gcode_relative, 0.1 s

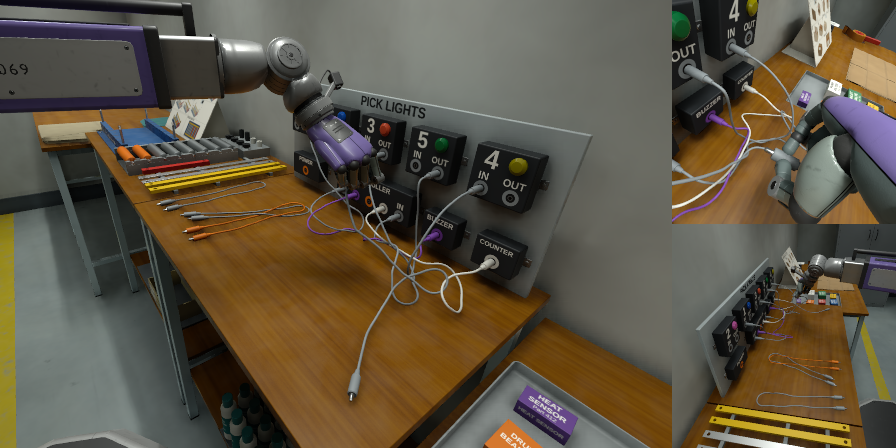R 651 -246 172, 36 5 -93, 5 -100 -4, 0, tips 17 38 105, 19 57 103, 7 32 69, -8 29 63, -17 31 56. Base. Camera 232 -633 390, 61 65 -46, 75 -66 6

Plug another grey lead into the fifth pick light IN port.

G91 G1 X21.2 Y1.0 Z0.6 A-0.4 B-1.2 C-1.2 S0.0
